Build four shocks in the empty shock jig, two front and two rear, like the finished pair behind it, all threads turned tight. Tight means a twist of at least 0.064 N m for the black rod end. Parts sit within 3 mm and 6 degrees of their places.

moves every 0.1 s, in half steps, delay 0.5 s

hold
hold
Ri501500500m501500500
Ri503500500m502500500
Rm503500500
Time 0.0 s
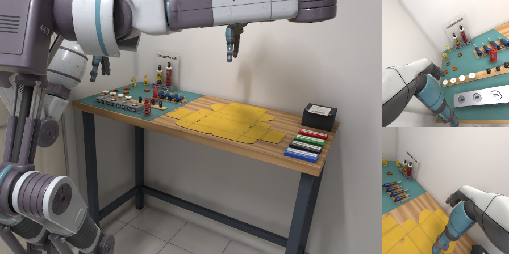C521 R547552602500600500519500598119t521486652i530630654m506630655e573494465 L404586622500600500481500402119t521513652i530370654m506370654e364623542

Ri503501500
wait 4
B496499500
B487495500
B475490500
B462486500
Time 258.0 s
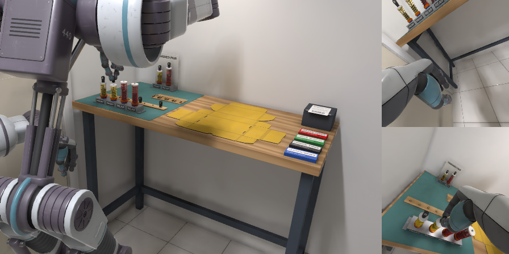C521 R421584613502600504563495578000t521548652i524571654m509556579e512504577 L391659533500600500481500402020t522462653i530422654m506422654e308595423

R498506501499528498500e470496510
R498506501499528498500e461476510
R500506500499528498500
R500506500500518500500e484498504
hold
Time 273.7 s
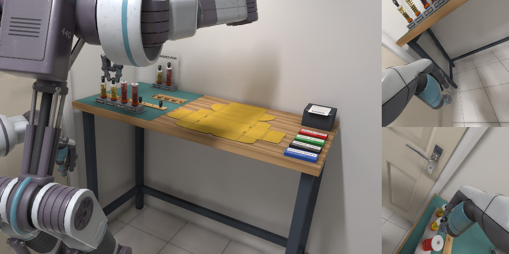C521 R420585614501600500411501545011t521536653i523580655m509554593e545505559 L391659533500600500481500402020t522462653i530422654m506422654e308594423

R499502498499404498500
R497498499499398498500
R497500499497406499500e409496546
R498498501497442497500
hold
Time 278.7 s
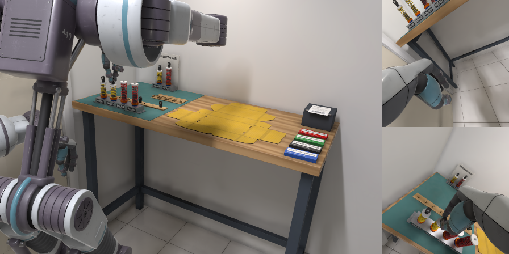C521 R421586614500600500545500589003t522540653i524572655m509556580e522526572 L391659533500600500481500402020t522462653i530422654m506422654e308595423

R502498499498402501500e595474452
R504500498499398503500m499499502
R500498500499402503500e575480452
R499502498499410503500
R498500501500418504500m500500501e539468473
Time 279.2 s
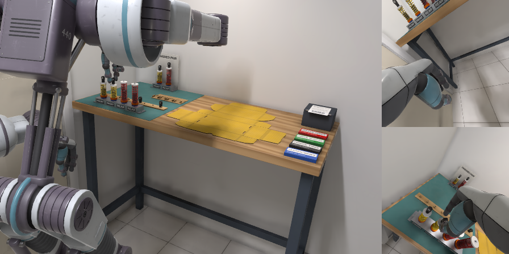C521 R420586614500600500534500594011t521536653i523580655m509555590e525525571 L391659533500600500481500402020t522462653i530422654m506422654e308595423

R500504500499426503500e524458486
R500498500499432503500
R500498500497434503500
R501498502497436503500
R499498503499436503500e492532506
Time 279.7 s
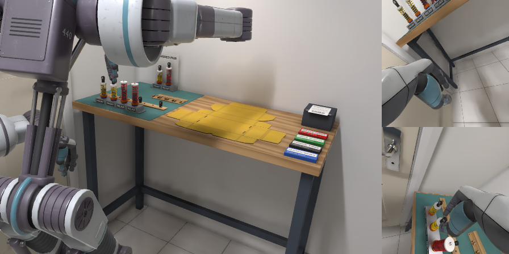C521 R421585614502600500450501586011t521536653i523580655m508554592e544519560 L391659533500600500481500402020t522462653i530422654m506422654e308594423

R496500500498434501500e483580507
R496502500498428501500e468620511
R499504498498422501500e449622517
R499504498497412499500
R499498498497402499500t500501500i500498500
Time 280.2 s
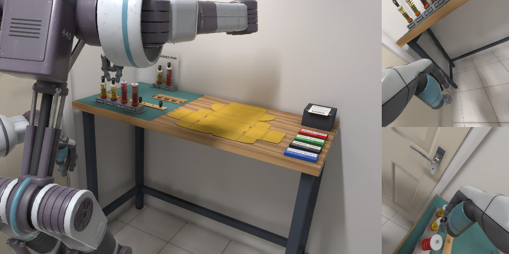C521 R421585614500600500408500540011t521536653i523580655m508554593e546513559 L391659533500600500481500402020t522462653i530422654m506422654e308595423

R497498499499398498500t500502499i500497499
R497502497499396498500t501506499i501493499m500500498
R499500498498396496500t500502500i500497500m501500500e399482548
R499498498498398496500t500503500i501496500m500500501e402464547
R500498500498426496500t499502501i500496501m500500501e431460533
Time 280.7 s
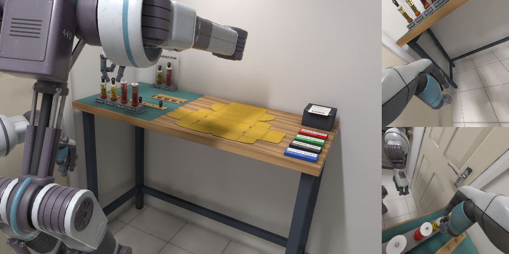C521 R420586614499600501404500473011t521536653i523580655m508554593e537536563 L391659533500600500481500402020t522462653i530422654m506422654e308595423

Rt499503500i500495500
R502500499500526496500t500504500e518480497
R500502500501576497500t500501500i500497499
R503500501500606500500t501507498i501491497m500500498
R502500499499614503500t502514496i503485495m500499496
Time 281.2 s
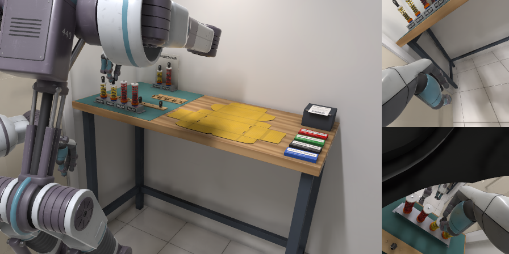C521 R420585614498600501464500407005t522540653i524575655m509554593e514534574 L391659533500600500481500402020t522462653i530422654m506422654e308594423

R503498501501612502500t502518494i503483494
R501500502501608502500m500500496e597490447
R498498501502598504500t502516495m500500496e585444459
R500498500502584504500t502514496i502486495m500500496e564418471
R502498499502574504500t502513496i502487495m500500496
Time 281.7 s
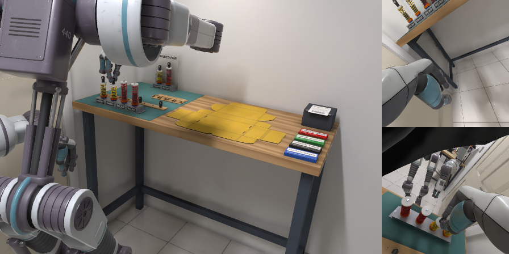C521 R420586614501600500437501422000t521543653i524569655m509554593e521532572 L391659533500600500481500402020t522462653i530422654m506422654e308594423

R502500499502570504500t502511497i502489497m500500496e535450479
R502500499502566504500t502509497i502491497m500500496
R502500499501564502500t501508497i501492497m500500496
R499500498502564499500t501507498i501494498m500501497
R500500500502566499500t501505499i500495499
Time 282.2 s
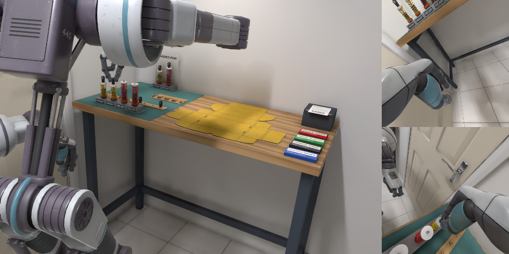C521 R420586614501600499400501502000t521544653i525568655m509554586e542524561 L391659533500600500481500402020t522462653i530422654m506422654e308595423

R498500501503570501500t501508498i501493498m500502499e490510506
R498498501503574501500t501510497i501491497m500501499
R498500501502580499500t501507498i501494498e465518525
R500500500502592499500t501506498i500496498
R500498500502602499500t501505499m500500501e420518548
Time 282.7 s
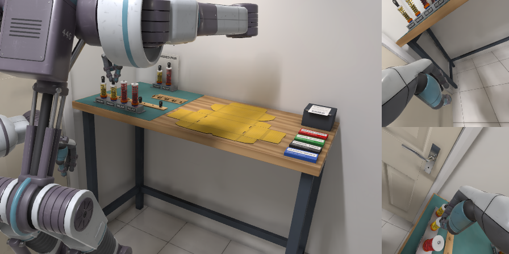C521 R421586614500600499419501558000t521544653i525568655m509554580e547515558 L391659533500600500481500402020t522462653i530422654m506422654e308595423

R497498499501610497500i500496499
R497498499501600497500t501503499i501498499e404518550
R497500499501566497500t500501500i500499500m500500499
R500498500500532496500t500499500i500500499m500500499
R502498499501512497500t500499500i499500500
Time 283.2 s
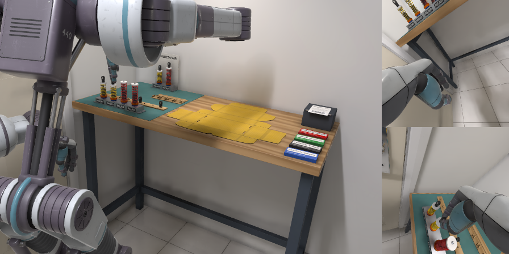C521 R421586614499600499476501597000t521543653i525568655m509556579e540520563 L391659533500600500481500402020t522462653i530422654m506422654e308595423

Rt501499500i500501500
Rt501499500i500501500
Rt501496500i500504500
Rt501492500i499510500m500501504
Rt500494500m500498508
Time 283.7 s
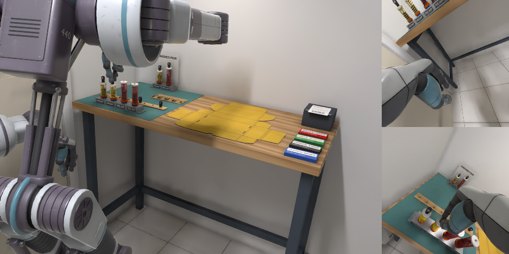C521 R421586615499600499544501590000t521543653i525569655m509556579e523524572 L391659533500600500481500402020t522462653i530422654m506422654e308595423

Rt500497500i499506500m500499506
R500500500500496500500t500501500m500499508
R500502500500462500500m500500507
R500502500500422500500e571476467
R502500499500402500500
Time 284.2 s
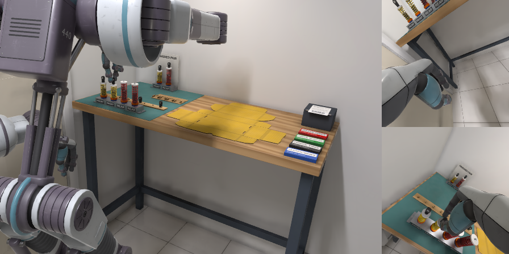C521 R421586614499600500545500589006t521538653i524574655m509556580e522524572 L391659533500600500481500402020t522462653i530422654m506422654e308594423

R502496499501398502500e587478449
R500498500499402503500
R498498501499408503500e559476460
R498500501499416503500e541470472
R500498500499426503500e525458483
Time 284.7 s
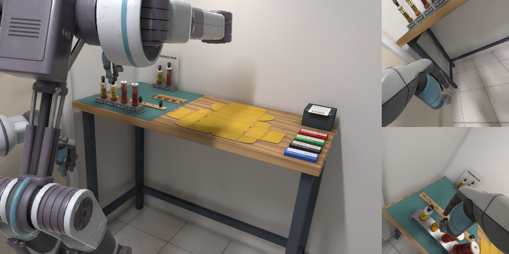C521 R421586615500600500519500598010t522536653i523580655m509554592e529522569 L391659533500600500481500402020t522462653i530422654m506422654e308595423

R500498500497434503500
R501498502497436503500
R499500503499438503500
R498500501499438503500
R498500501499438503500e490564506
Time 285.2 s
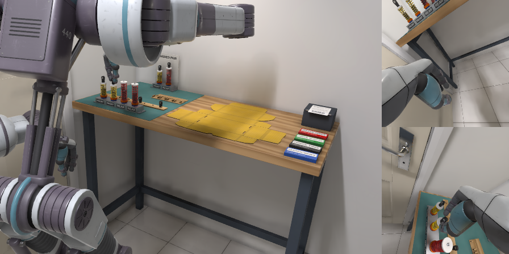C521 R421586614502600500439501579010t522536653i523580655m509554592e545515560 L391659533500600500481500402020t522462653i530422654m506422654e308594423

R498498501499432503500e476608510
R499502498498424501500e456632514
R500500500497414499500e435596527
R498500501497406499500
R496498500499400498500t500501500i500499500
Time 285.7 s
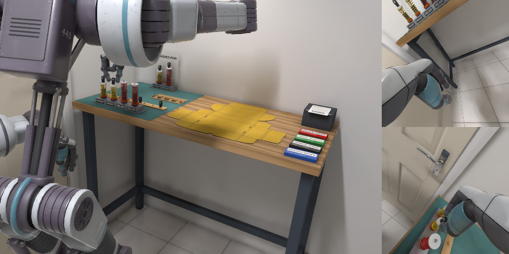C521 R420586614501600500405501532010t522536653i523580655m509554592e546513559 L391659533500600500481500402020t522462653i530422654m506422654e308594423

R497498497499396498500t500506499i500494499m500500499e404494550
R499500498499396498500t500503500i500497500m500500501
R500498500498396496500t500504500i501496500e400476546
R500500500498414496500t499503500i500497500m500500501e420464537
R498496501498454496500t500504500i501496500
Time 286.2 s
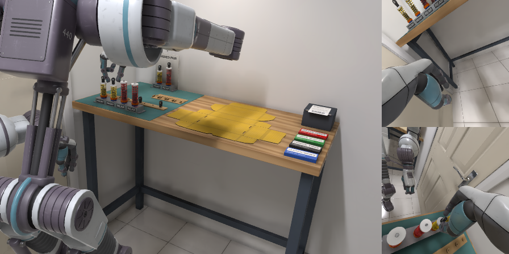C521 R421586614499600500408499461010t522536653i523580655m509554592e534536564 L391659533500600500481500402020t522462653i530422654m506422654e308595423

R500500500500508496500t500504500i500496500
R502500499501562497500t500504500e551506481
R503500501500598500500t501505499i501495499m500500499
R503500501500614500500t501512496i502488496m500500496e606510452
R501500502501614502500t503518493i503482493
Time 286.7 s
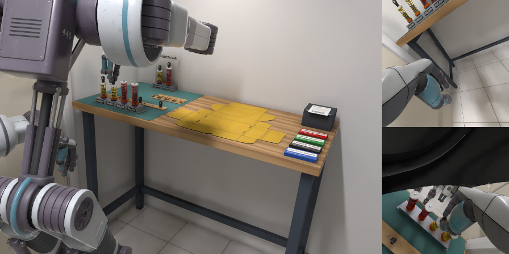C521 R420586614498600500472499404003t522541653i524575655m509554593e511533575 L391659533500600500481500402020t522462653i530422654m506422654e308595423

R500498500502606504500t502516494i502484494m500500496e599492446
R500498500502598504500t502516495i503484494m500500496e586476452
R500498500502586504500t502517494i503483493m500500496e568438465
R500498500502576504500m500500496e551408477
R501498502502570504500m500500496e536408483
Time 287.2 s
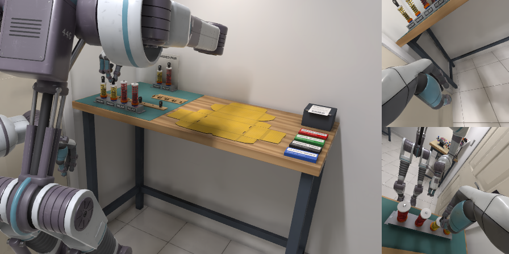C521 R420586614501600500427501432000t521545653i525570655m509554592e524533570 L391659533500600500481500402020t522462653i530422654m506422654e308594423

R500498500502566504500e523426486
R501500497501562502500i503483494m500500496e513438490
R502498499501560502500
R502500499503560501500
R500500500502564499500t502516495m500501498e495500504
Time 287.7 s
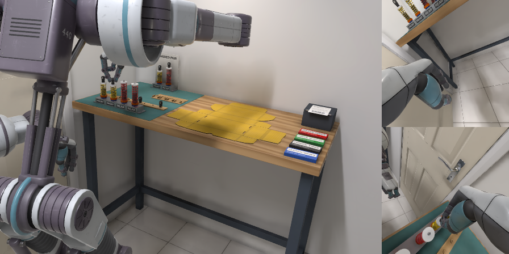C521 R420586614501600500400501509000t521547652i525570654m509555585e543521561 L391659533500600500481500402020t522462653i530422654m506422654e308594423

R500498500502568499500t502515495i502485494
R499498503502572499500t502514496i502486495e479516517
R499498503502582499500t502513496i502487495
R498498501502594499500i502488496e441518540
R500498500502604499500t502512496i502489496e423514549
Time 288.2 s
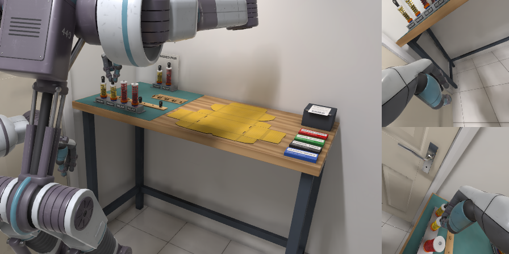C521 R421586614500600499421500561000t521547652i525570654m509555580e546508559 L391659533500600500481500402020t522462653i530422654m506422654e308594423

R498498501502610499500t502511496
R497500499501594497500t501506498i501494498e407520547
R497498499502558495500t499500500i500499500
R500498500502526495500t500499500i500501500
hold
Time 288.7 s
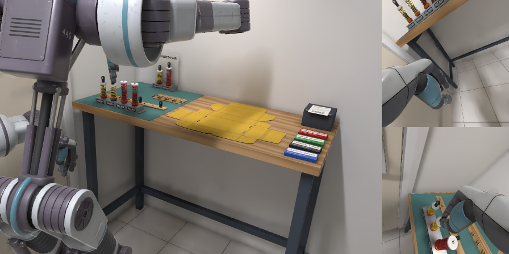C521 R421586614499600499480501598000t521546653i524569654m509556579e539513564 L391659533500600500481500402020t522462653i530422654m506422654e308594423

Rt501500500i500501500
R500498500500500500500t501499500
Rt501495500i499505500m500500501
Rt501492500i499509500m500501504
Rt500493500i499508500m500500506
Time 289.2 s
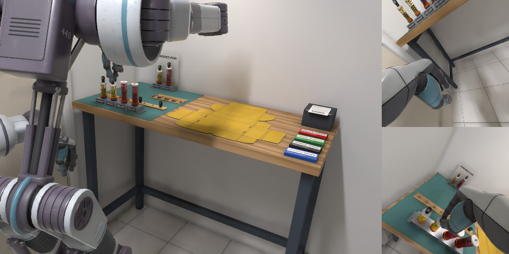C521 R421586614499600500544500590000t521545653i524571655m509556579e522516573 L391659533500600500481500402020t522462653i530422654m506422654e308594423

Ri499504500m500499510
R500500500500496500500t500499500
R500502500500462500500m500501504
R500502500500422500500m500500503e572478466
R502500499498400501500
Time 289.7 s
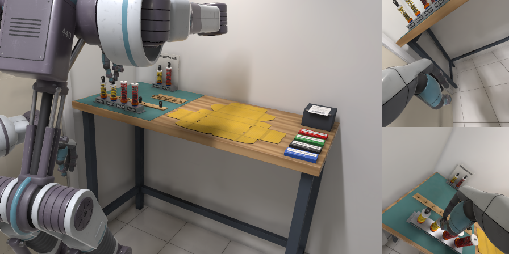C521 R421586614500600500545500589005t522540653i524575655m509556580e522516573 L391659533500600500481500402020t522462653i530422654m506422654e308594423

R502498499498394501500e589478448
R500498500499402503500m500500502
R498498501500410504500e558480461
R500502500500428504500
R501498502500462504500
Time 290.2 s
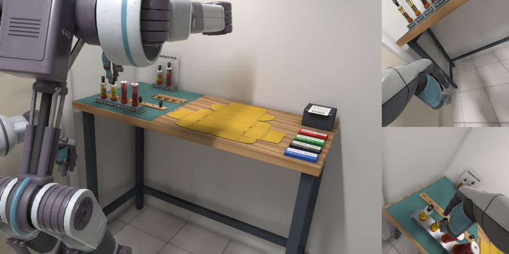C521 R421586615500600500519500598011t522536653i523580655m509556590e528514570 L391659533500600500481500402020t522462653i530422654m506422654e308594423

R500498500499488503500
R500500500
hold
hold
R500500500500476500500e501474497
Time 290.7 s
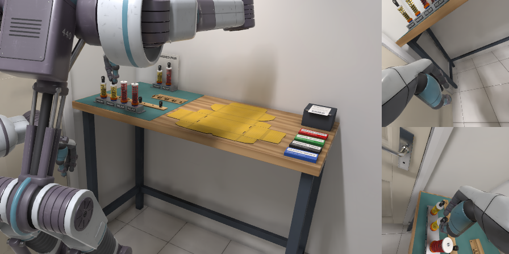C521 R421586614501600500440501580011t522536653i523580655m509555593e544509560 L391659533500600500481500402020t522462653i530422654m506422654e308595423

R502500499500452500500e501460497
R501498502500442500500
R500502500498442501500
R498496501499442503500
R497500499499442503500e497556503
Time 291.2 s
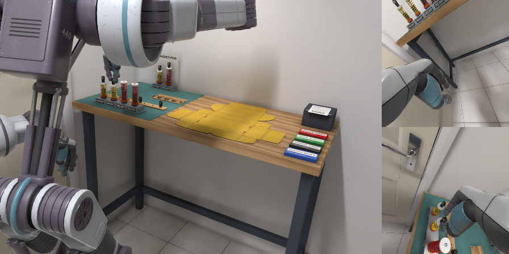C521 R420586614500600500435500576011t522536653i523580655m509555593e545509560 L391659533500600500481500402020t522462653i530422654m506422654e308595423

R497500499498440501500e493598505
R500500500498432501500e480618510
R499504498497424499500
R497500499499416498500
R496498500499406498500
